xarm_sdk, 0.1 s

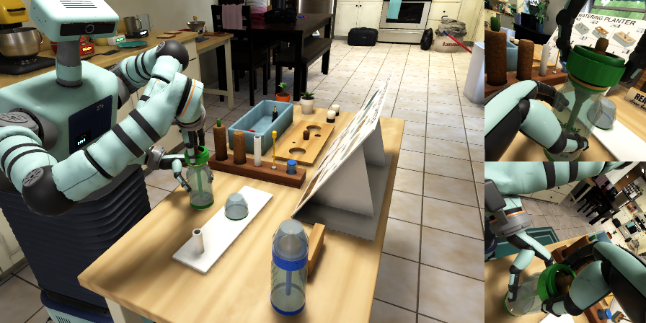R 538 -105 949, 0 0 -100, -25 97 0, 50, tips 13 6 104, 19 68 105, 3 69 105. L 535 -104 862, 74 -45 -51, -52 -85 0, 53, tips 13 -7 105, 17 -73 105, 3 -73 105. Base. Camera 875 -727 1331, -29 81 -51, 95 31 -4
right.set_servo_cartesian([537.5, -104.9, 949.5, 179.9, 0.0, -165.5])
right.set_gripper_position(526)
right.move_thumb(12.9, 6.2, 104.5)
right.move_index(18.8, 68.0, 105.1)
right.move_middle(3.3, 69.2, 105.2)
left.set_servo_cartesian([535.3, -103.6, 862.0, -180.0, -59.6, -31.5])
left.set_gripper_position(560)
left.move_thumb(12.9, -7.5, 104.5)
left.move_index(17.5, -72.9, 105.2)
left.move_middle(3.4, -73.4, 105.3)
base.move(0.0, 0.0, 0.0)

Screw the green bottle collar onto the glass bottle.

right.set_servo_cartesian([536.9, -104.7, 944.9, 180.2, -0.2, -165.5])
right.set_gripper_position(374)
right.move_thumb(13.9, 29.2, 101.5)
right.move_index(17.2, 53.1, 102.6)
right.move_middle(3.8, 61.3, 103.7)
left.set_servo_cartesian([535.4, -103.6, 861.6, -180.0, -59.6, -31.5])
left.set_gripper_position(403)
left.move_thumb(16.2, -54.5, 87.5)
left.move_index(17.0, -41.3, 98.7)
left.move_middle(3.3, -56.0, 101.9)
